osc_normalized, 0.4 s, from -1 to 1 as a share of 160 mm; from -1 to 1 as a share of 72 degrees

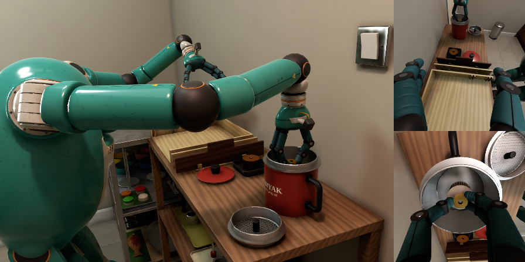R 602 -277 127, 0 0 -100, -100 -3 0, 18, tips 0 -18 145, 12 17 146, -12 17 146. L 520 216 273, 12 -82 -56, -99 -16 1, 126, tips 0 75 145, 12 -74 147, -12 -74 147. Camera 188 -981 479, 22 93 -31, 96 -25 -7

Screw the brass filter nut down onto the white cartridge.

[-0.005, -0.013, -0.005, 0.000, 0.000, -0.633, 0.95, 0.000, -0.012, 0.002, 0.000, 0.010, 0.001, 0.000, 0.006, 0.001, 0.000, 0.000, 0.000, 0.000, 0.000, 0.000, -1.00, 0.000, 0.000, 0.000, 0.000, 0.000, 0.000, 0.000, 0.000, 0.000]
